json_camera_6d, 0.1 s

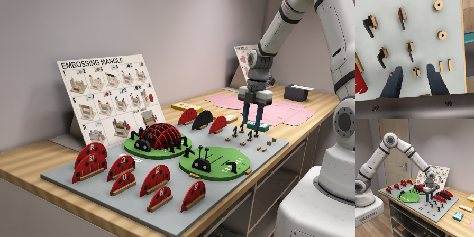R 262 13 1350, -9 96 27, 76 24 -61, 39. Base. Camera 459, 10 -95 -28
{"arm": {"position": [0.262, 0.013, 1.350], "rotation": [0.646, -0.153, 0.748, 0.758, 0.245, -0.605], "gripper": 0.039}, "base": [0.000, 0.000, 0.000]}

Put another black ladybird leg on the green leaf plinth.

{"arm": {"position": [0.277, 0.018, 1.368], "rotation": [0.550, -0.190, 0.813, 0.831, 0.219, -0.511], "gripper": 0.039}, "base": [0.000, 0.000, 0.000]}
